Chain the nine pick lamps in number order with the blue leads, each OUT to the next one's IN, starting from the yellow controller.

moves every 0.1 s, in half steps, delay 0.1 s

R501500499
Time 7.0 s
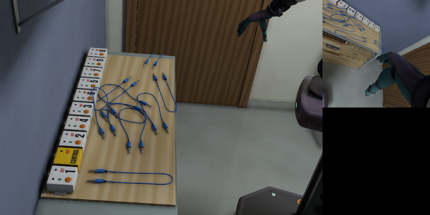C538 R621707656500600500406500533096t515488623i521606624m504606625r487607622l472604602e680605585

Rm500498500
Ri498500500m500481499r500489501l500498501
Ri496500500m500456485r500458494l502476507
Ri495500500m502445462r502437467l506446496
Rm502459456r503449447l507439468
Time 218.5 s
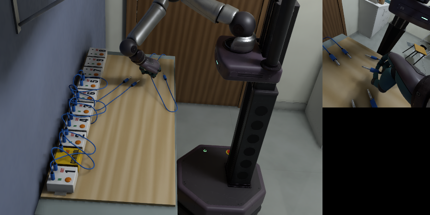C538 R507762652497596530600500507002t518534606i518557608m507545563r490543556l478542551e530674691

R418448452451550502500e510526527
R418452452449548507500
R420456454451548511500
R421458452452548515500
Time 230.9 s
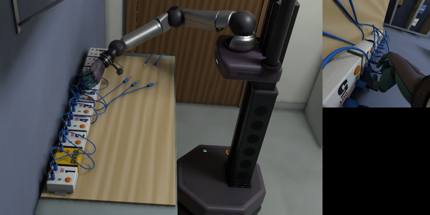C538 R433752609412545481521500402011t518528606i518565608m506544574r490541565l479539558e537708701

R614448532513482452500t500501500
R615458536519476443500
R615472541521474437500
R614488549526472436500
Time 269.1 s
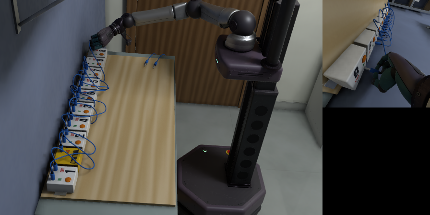C538 R432753691410545501496494400002t517534607i518557609m507545564r490542557l479542552e563708725

R503526497
R500532497
R500532497
R500534497
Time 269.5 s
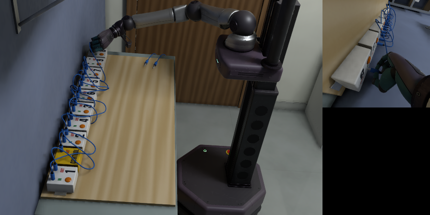C538 R432756691410544500496493400001t516535606i518557609m507545563r490543556l478542551e563711724

R501534496
R501526496
hold
hold
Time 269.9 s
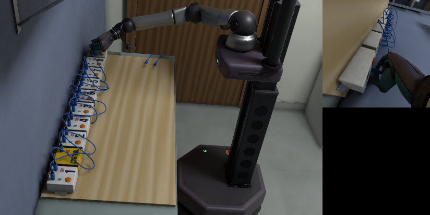C538 R432759691410544500496493400001t515535606i518557609m507545563r490543556l478542551e562714723

hold
R500510494t503514492i503485491
R500502494t501500500i500499500
R498500496t500498500i500502500
Rt500495502i499504500
Rt501492500i499508499m500499503r500499502l500499501
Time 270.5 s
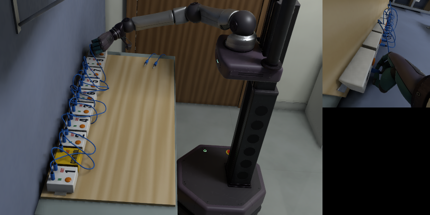C538 R432759691410544500496493400002t514534606i518558609m507545563r490543556l478542551e562713723

R503496497t502492500i499508499m500500506r500497504l501497503
R513492498t503496499i500504499m500498507r500499503l501498505
R527484501501502499500t502501500m500500506r500497504
R551472499501508493500i500499500m499500505r500499505l500500502
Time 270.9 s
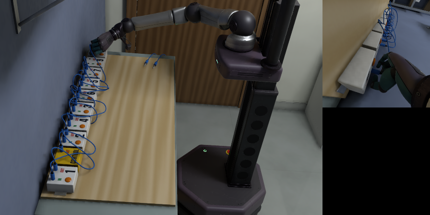C538 R432759691410544500496493400014t516526606i517566608m507544569r490541560l479539554e563713723

R572460497501516487500l500500502
R585452495498528479500t500501500m500500502r500501504
R589454494497538469500r500500502l501500502
R583460497492546462500m500500501
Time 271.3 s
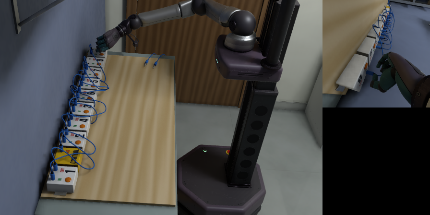C538 R440755691413548506490494401012t517528606i517566608m506544573r490540564l478539557e571703730

R576468498489550459500l500500502
R571476501486552459500
R568482504484554462500l500500501
R567488508481554462500
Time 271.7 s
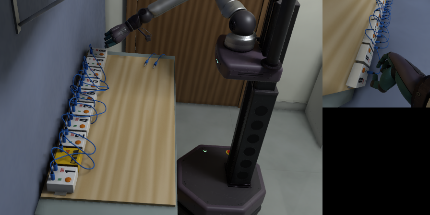C538 R454749691428566524464495407011t517529606i517566608m506543574r490540566l479539559e573670729

R567492508478554465500
R564496511477554467500
R564500511474554469500
R565504513471554469500
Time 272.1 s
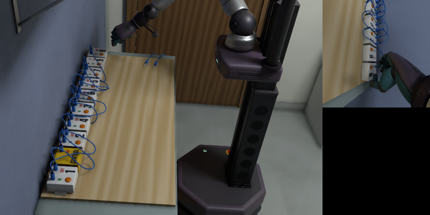C538 R465748693453582533437495423011t517529606i517566608m506543574r490540566l478539559e570646718

R565506513468554472500
R567508514466554475500
R565510516466554478500
R567512517463552481500
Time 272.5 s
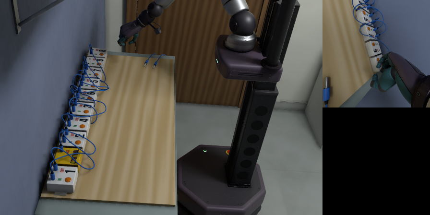C538 R479750695481594527413497451011t517529606i517566608m506543574r490540566l478539559e569635708

R567512517463552484500
R568514518460554487500
R571514518459554491500
R571514518459554494500
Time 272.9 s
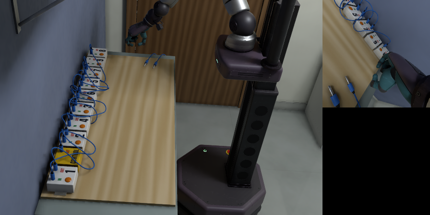C538 R490752697496600509402498480011t517529606i517566608m506543574r490540566l478539559e573632707

R570514517462550497500
R557512513467542499500
R544510509475532501500
R526504505
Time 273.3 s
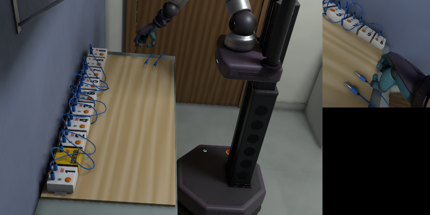C538 R501754699498599487400500510011t517529606i517566608m506543574r490540566l478539559e584634715

hold
hold
R501500499500502500500
hold
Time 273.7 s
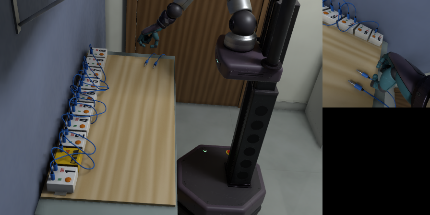C538 R504755700497598481402500517011t517529606i517566608m506543574r490540566l478539559e588636718

hold
hold
R501508496492502503500
R500522492482506505500
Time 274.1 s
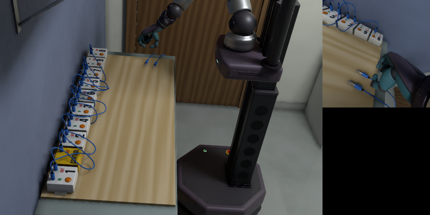C538 R504755700497598481402500518011t517529606i517566608m506543574r490540566l478539559e588636718

R500544489470512508500
R500564486463514509500
R500576486466512509500
R500576489476510508500
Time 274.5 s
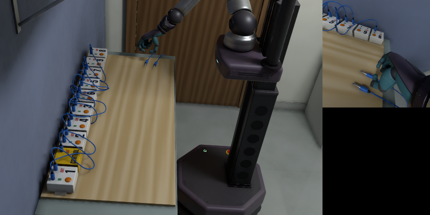C538 R504763697491593465403500524011t517529606i517566608m506543574r490540566l478539559e593649727

R500560492487506505500
R500542494
R500524497
R500514500
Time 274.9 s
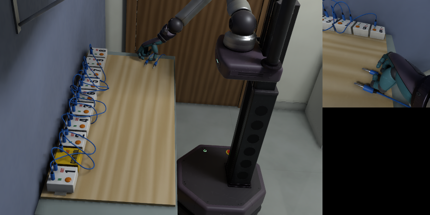C538 R503773696488590458404500527011t517529606i517566608m506543574r490540566l478539559e597666735

R500508500500500500500
R500508500
hold
hold
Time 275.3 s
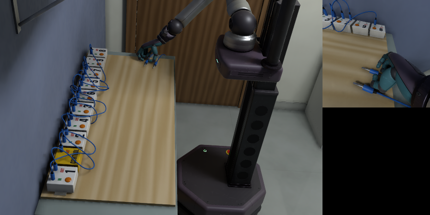C538 R503775696488590458404500527011t517529606i517566608m506543574r490540566l478539559e597669735

hold
hold
hold
Rt500505500i500495500
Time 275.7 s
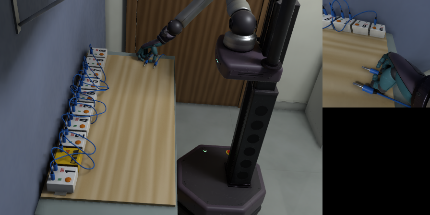C538 R503775696488590458404500527011t517529606i517566608m506543574r490540566l478539559e597669735

hold
Ri501495500
Ri501495500
Ri500495500
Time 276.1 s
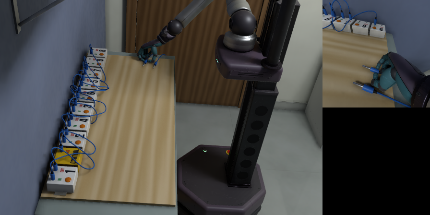C538 R503775696488590458404500527004t517533606i518561608m506543574r490540566l478539559e597669735

Rt500498500i500499499
Rt500500499i500498498m500500499
Rt501504497i501496497m500500497r500500497l501500498
Rt501506497i501494497
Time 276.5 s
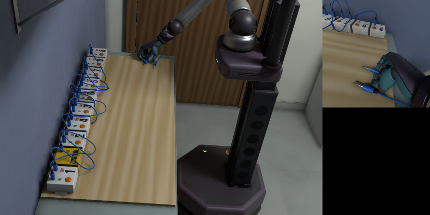C538 R503775696488590458404500527004t517532606i518559608m506543574r490540566l478539559e597669735

Rm500500497r500500497l501501497
Rt501505498i501493497m500500497r500500497l501500497
Rm500500497r500500497l501500498
Rt500505498m500500497r500500497l500500498
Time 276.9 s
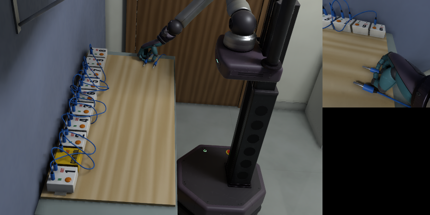C538 R503775696488590458404500527002t518534605i518558607m506544569r490540562l479539556e597669735

Rm500500497r500500497l500500498
hold
Rm500500497r500501498l500501498
hold
hold
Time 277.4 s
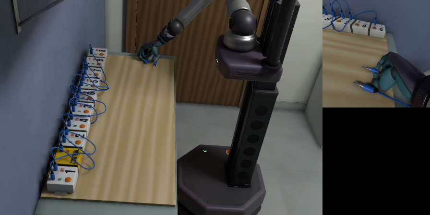C538 R503775696488590458404500527001t517534606i518558607m506544565r490540558l479540553e597669735

R500492497m500501498r500501499l500501499
R500480497
R497462497504494498500
R494440497511484497500r499501499l500501499
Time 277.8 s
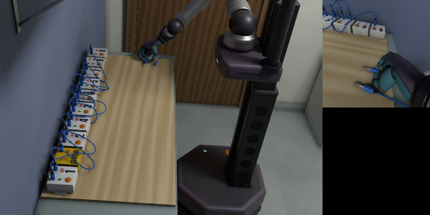C538 R503773696488590458404500527002t517534606i518558607m506545563r490541557l478541552e597668735

R490430496520470497500
R484432493528458497500
R481444493535448498500r500502499e425390422
R479456493540444499500
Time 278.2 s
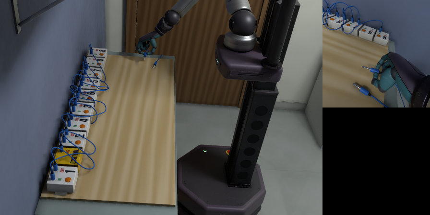C538 R501763696496595468400499510002t517534606i518558607m506545563r490542556l478542551e589652728

R479464493541442503500
R479468493541442506500
R481472493540442510500
R484476493538442512500
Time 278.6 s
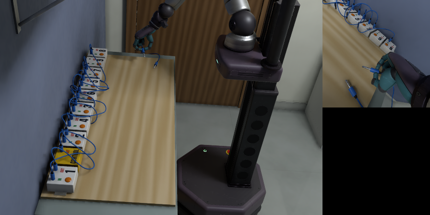C538 R498757696501600490403499476002t517534606i518558607m506545563r490543556l478542551e579639717

R486476495537442516500
R487478493537442519500
R487478496534442522500
R487478496532442525500
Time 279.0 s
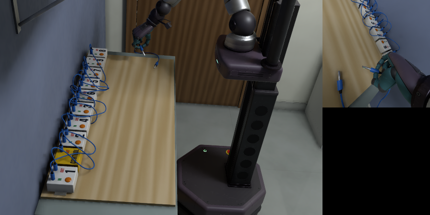C538 R495754696494599509414499449002t517534606i518558607m506545563r490543556l478542551e578636714

R489480497529442528500
R489480497526444531500
R490482499522450529500
R493486499518460525500
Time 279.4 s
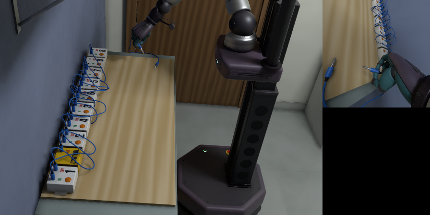C538 R491750696471593522439499421002t517534606i518557607m506545563r490543556l478542551e583640719

R496490502512472517500
hold
hold
R501498499
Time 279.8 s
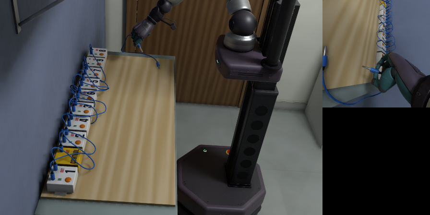C538 R490749696459589522452500412002t517534606i518557607m506545563r490543556l478542551e588646724

hold
hold
hold
hold
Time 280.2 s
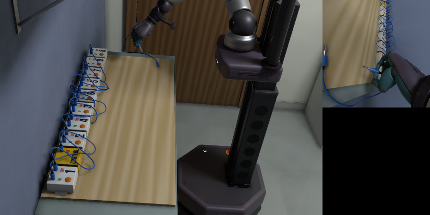C538 R490749696459588522452500412002t517534606i518557607m506545563r490543556l478542551e589646724

B500493500
B500480500
B499464499
B499452499
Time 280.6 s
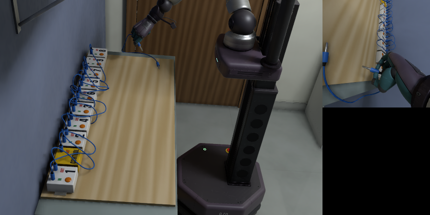C538 R490748701459588522452500412002t517534606i518557607m506545563r490543556l478542551e589646728

B499445499
B499443499
B499444499
B499449499
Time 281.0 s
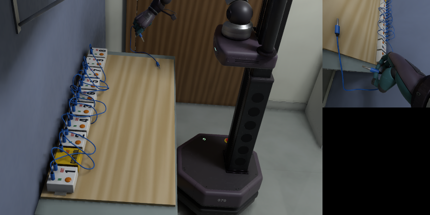C538 R491749724459588522452500412002t517534606i518557607m506545563r490543556l478542551e590646751

B499458499
B499470500
B500484500
hold
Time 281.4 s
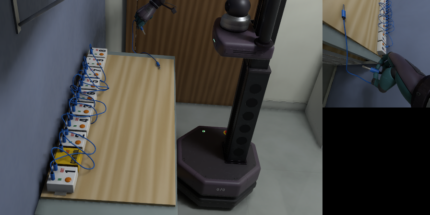C538 R492749743459589522452499412002t517534606i518557607m506545563r490543556l478542551e591646770

hold
hold
hold
hold
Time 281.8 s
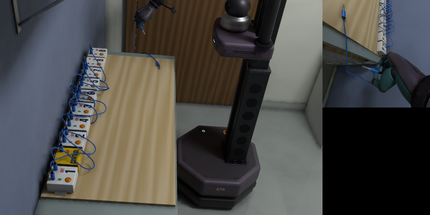C538 R492748743459588522452500412002t517534606i518557607m506545563r490543556l478542551e591646771

hold
hold
hold
R488494486503492506500
R473490471506482511500
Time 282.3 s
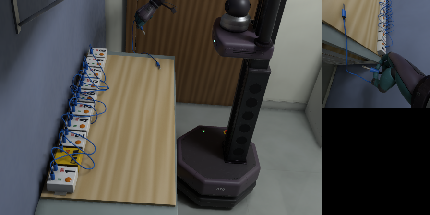C538 R492749744459588522452500412002t517534606i518557607m506545563r490543556l478542551e591646771

R445486447509468522500
R424482429511454529500
R408478417512446537500
R399476412509442539500
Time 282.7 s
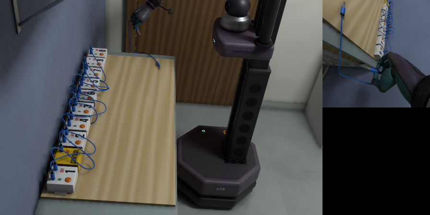C538 R486747739450584520463500407002t517534606i518557607m506545563r490543556l478542551e587652774

R395476410507440542500
R392476410501440542500
R388478412498442542500
R382484415495446540500e402628472
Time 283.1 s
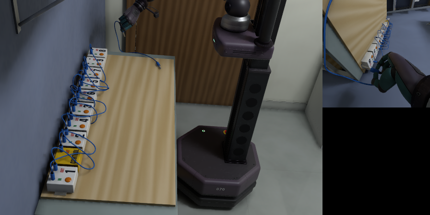C538 R465742721426568500500500400002t517534606i518558607m506545563r490543556l478542551e577670777

R377494421494452535500
R377506429492458531500
R391526443492468523500
R414544457495478517500
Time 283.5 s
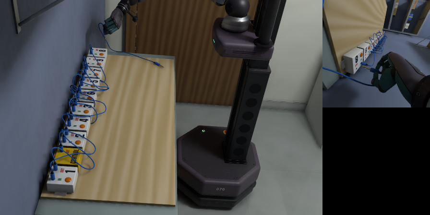C538 R444740707418551474530500404002t517534606i518558607m506545563r490543556l478542551e559690770

R447548474497488509500
R476540488499494504500
R493524496
hold
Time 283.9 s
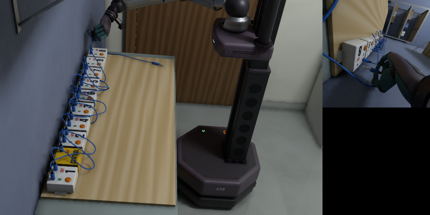C538 R433747701418544464539500408002t517534606i518558607m506545563r490543556l478542551e547701760

Rt500505499i501492496
hold
hold
R501504499494502503500
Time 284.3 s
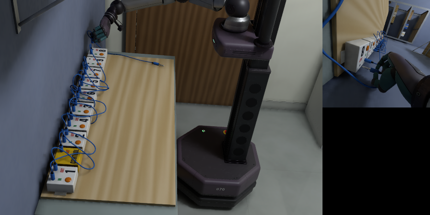C538 R432749701418544464540500408002t517534606i518557608m506545563r490543556l478542551e547703759

R501508499490502507500
R500512500490502507500
R500510500
R501512499
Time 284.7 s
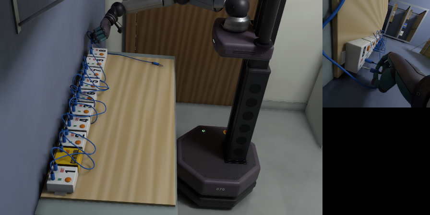C538 R432749701416541464539498408002t517534607i518557608m506545563r490543556l478542551e548706759

R501512499
R503510500
hold
hold
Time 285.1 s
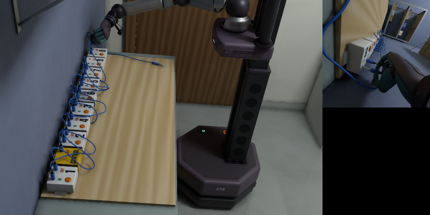C538 R432751701416539463539496408002t516534606i518557608m506545563r490543556l478542551e548708759

hold
hold
R501498499
R501490499
R503488503t503505498
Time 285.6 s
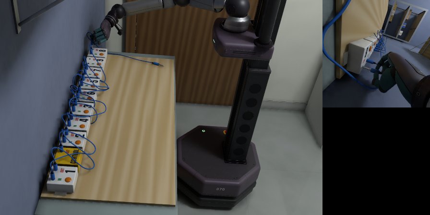C538 R432751701416539463539496408002t516534606i518557608m506545563r490543556l478542551e548708759

R506490506
R507496507
R507504504
R506510503
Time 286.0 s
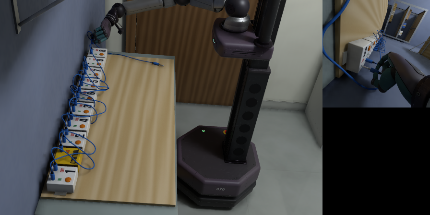C538 R433750702416539463539497408002t518533607i518557608m506545563r490543556l478542551e548707760

R504510501
R503508500
hold
hold
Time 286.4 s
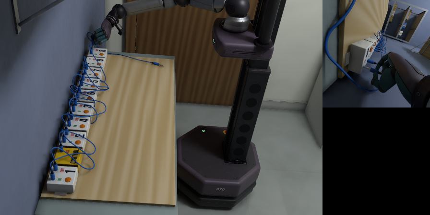C538 R433752702416539463539497408002t518533607i518557608m506545563r490543556l478542551e549708760

hold
hold
R500500497t501513494i503488492m500500501r500499501l501499501
R497502494t502521487i505480485m500500502
R497510494t503525483i506477481m500500501
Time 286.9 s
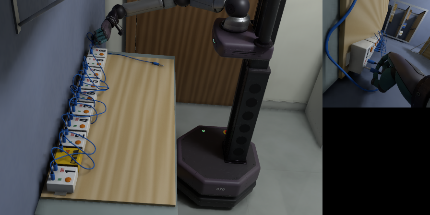C538 R433752702416539463539497408002t518534606i518557608m506545563r490543556l478542551e549708759

R498518496t503526483i506476480
R500522497m500500499r500501499
R503528497i506475480l500501499
R501532499
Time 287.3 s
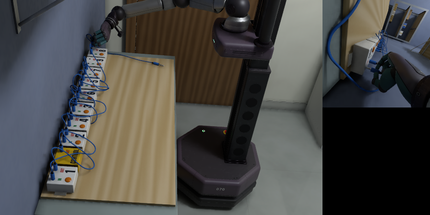C538 R432754701416539463539496408001t517535606i518557608m506545564r490543557l479541552e548710758

R501530499
R503534500
R503540500
hold
